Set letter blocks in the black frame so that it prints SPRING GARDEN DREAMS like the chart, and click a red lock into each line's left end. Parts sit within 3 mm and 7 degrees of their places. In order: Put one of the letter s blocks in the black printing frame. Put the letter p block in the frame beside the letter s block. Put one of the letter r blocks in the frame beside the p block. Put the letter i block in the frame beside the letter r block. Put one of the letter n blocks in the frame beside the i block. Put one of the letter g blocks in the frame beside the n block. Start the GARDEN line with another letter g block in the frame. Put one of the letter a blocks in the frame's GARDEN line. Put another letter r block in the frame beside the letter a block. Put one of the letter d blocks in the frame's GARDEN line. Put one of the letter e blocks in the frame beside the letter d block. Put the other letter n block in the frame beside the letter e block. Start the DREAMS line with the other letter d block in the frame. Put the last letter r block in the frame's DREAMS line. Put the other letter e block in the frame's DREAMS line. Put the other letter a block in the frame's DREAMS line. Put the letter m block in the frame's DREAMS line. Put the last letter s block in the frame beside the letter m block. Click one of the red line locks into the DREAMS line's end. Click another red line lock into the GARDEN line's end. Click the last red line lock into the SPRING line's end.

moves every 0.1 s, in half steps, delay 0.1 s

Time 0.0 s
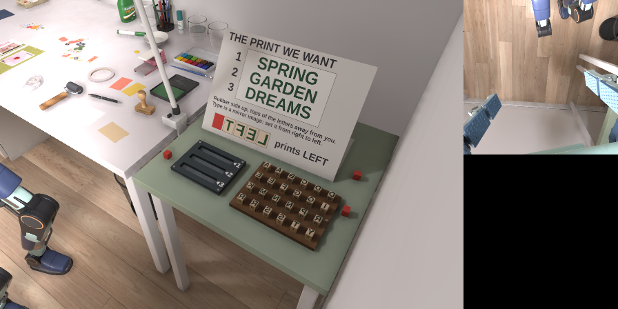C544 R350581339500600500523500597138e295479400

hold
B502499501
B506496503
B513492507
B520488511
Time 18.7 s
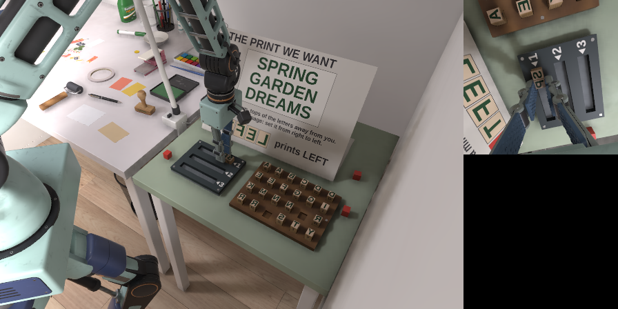C544 R497653415500600500446500416020e473512370

hold
hold
hold
R500486500
R501474498
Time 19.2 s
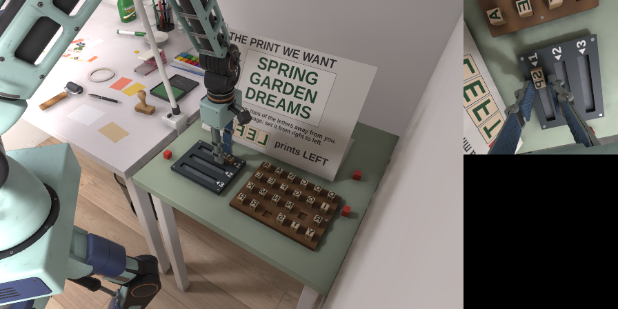C544 R497653415500600500446500416028e473512370

R503468495
R503472486
R508484471
R515496454
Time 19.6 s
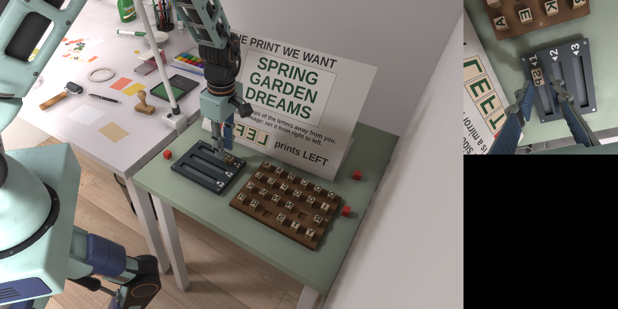C544 R497647413500600500446500416028e471508367

R523500433
R525500416e509486457
R527500408e509486453
R528500411e510488449
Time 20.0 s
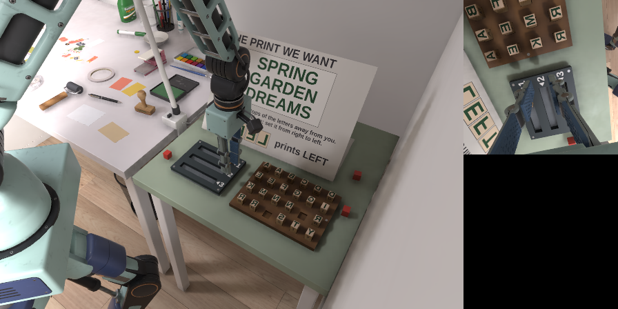C544 R503647397500600500446501416028e472505359

R522502426e510494458
R519502442e508496468
R510502463
R507502479
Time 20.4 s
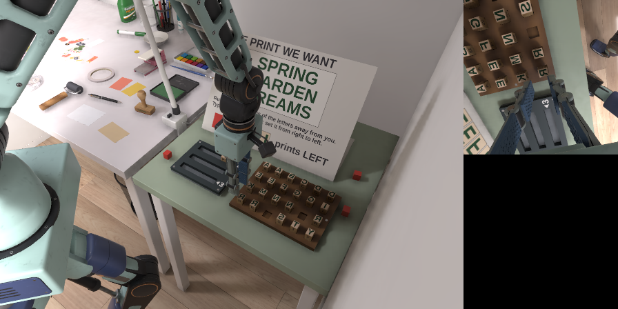C544 R507647382500600501446501416028e475503349

R505502491
hold
hold
hold
R498514499
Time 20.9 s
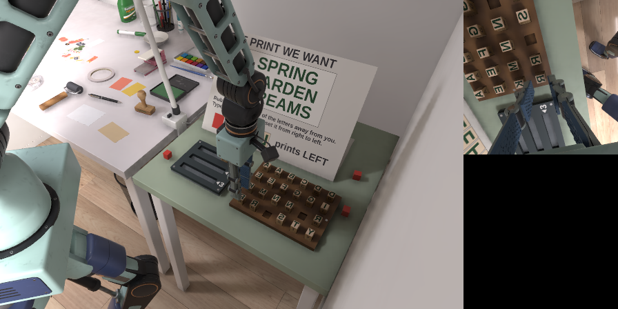C544 R508647380500600500446500416028e475503348

R498528499
R498530499
R498522499
R500512500
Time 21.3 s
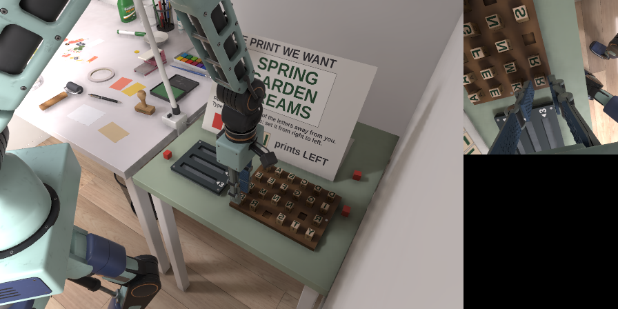C544 R508652380500600500446500416028e477505349

hold
R500502500
R500502500500500500472
R500500500
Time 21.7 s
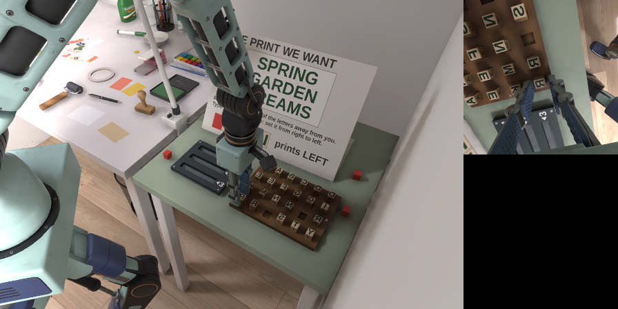C544 R508654380500600500446500416028e478506350

hold
hold
hold
hold
